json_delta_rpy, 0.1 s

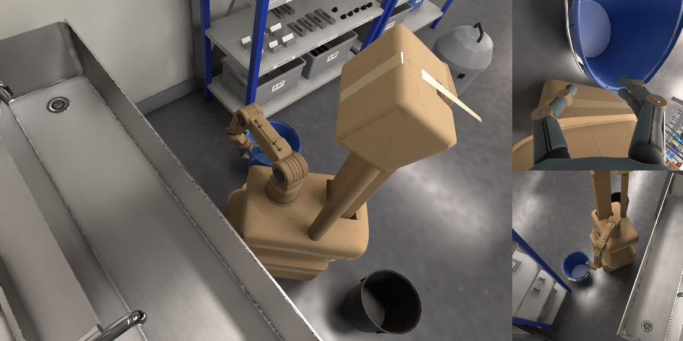R 168 -297 313, -41 -24 -88, -76 -44 47, 56, tips 0 -36 122, 10 35 123, -10 35 123. Camera 200 517 1528, -4 -51 -86, -99 -10 10

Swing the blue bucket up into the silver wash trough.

{"arm": {"position": {"x": 4.6, "y": -6.1, "z": 0.5}, "rotation": {"roll": 0.0, "pitch": 0.0, "yaw": 2.5}, "grip": 0.51, "thumb": {"thumb_x": 0.0, "thumb_y": 2.3, "thumb_z": 0.0}, "index": {"index_x": 0.0, "index_y": -1.4, "index_z": -0.5}, "middle": {"middle_x": 0.0, "middle_y": -1.4, "middle_z": -0.5}}}
